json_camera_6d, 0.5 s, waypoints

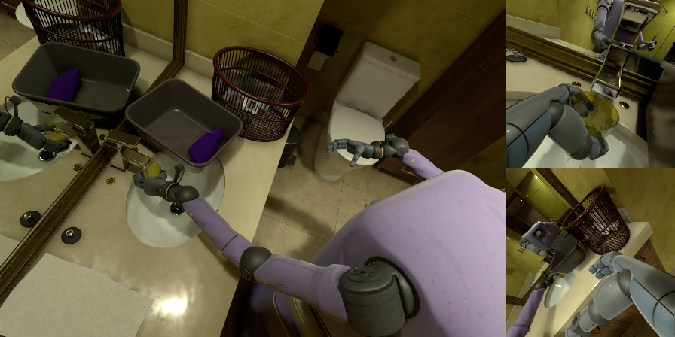R 303 -42 1028, -79 52 -32, -59 -52 61, 83, tips 17 -11 104, 26 92 107, 7 92 107. L -347 19 1018, -31 -39 87, 95 -17 26, 49, tips 17 -8 105, 26 -73 106, 7 -73 106. Camera 937, 23 -52 -82
{"right": {"position": [0.303, -0.042, 1.028], "rotation": [-0.150, -0.674, -0.723, -0.594, -0.523, 0.611], "gripper": 0.083, "thumb": [0.017, -0.011, 0.104], "index": [0.026, 0.092, 0.107], "middle": [0.007, 0.092, 0.107]}, "left": {"position": [-0.347, 0.019, 1.018], "rotation": [-0.042, -0.904, -0.425, 0.950, -0.168, 0.264], "gripper": 0.049, "thumb": [0.017, -0.008, 0.105], "index": [0.026, -0.073, 0.106], "middle": [0.007, -0.073, 0.106]}}

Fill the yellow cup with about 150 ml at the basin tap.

{"right": {"position": [0.304, -0.042, 1.028], "rotation": [-0.149, -0.674, -0.724, -0.594, -0.524, 0.610], "gripper": 0.083, "thumb": [0.017, -0.011, 0.104], "index": [0.026, 0.092, 0.107], "middle": [0.007, 0.092, 0.107]}, "left": {"position": [-0.352, 0.017, 1.016], "rotation": [-0.044, -0.904, -0.424, 0.950, -0.170, 0.264], "gripper": 0.034, "thumb": [0.019, -0.034, 0.101], "index": [0.026, -0.052, 0.101], "middle": [0.007, -0.061, 0.104]}}
